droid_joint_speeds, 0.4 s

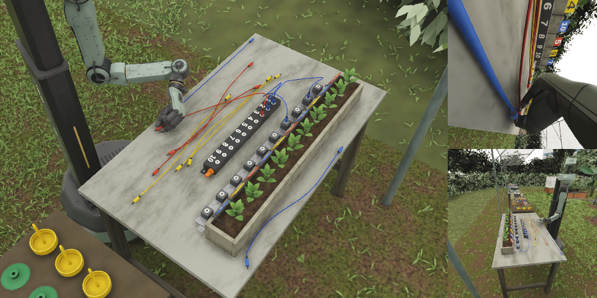R joints 31 -6 101 -68 -106 21, 186 -309 813, -87 -5 -50, 4 -100 3, 7, tips 19 37 148, 21 74 150, 8 52 89, -13 48 80. Torso joints 642. Base. Camera -341 -1541 2270, 36 52 -77, 83 -56 0

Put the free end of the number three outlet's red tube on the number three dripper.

[0.00, 0.01, -0.03, 0.01, 0.01, 0.02, 1.00, 0.002, 0.023, -0.004, 0.003, -0.021, -0.006, 0.000, 0.001, -0.008, 0.000, -0.001, -0.008, -0.001, 0.000, 0.000, 0.000]
